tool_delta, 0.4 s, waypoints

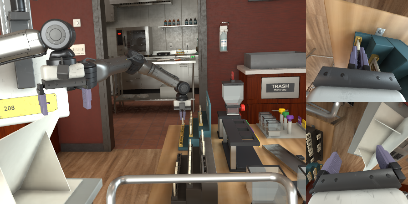R -223 151 760, 0 100 0, -89 0 -46, 94. L 150 441 1737, 0 100 0, 99 0 -12, 5. Base. Camera 508, -1 19 98, 100 5 0

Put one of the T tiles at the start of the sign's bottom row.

L500500501500500500513 B500500500
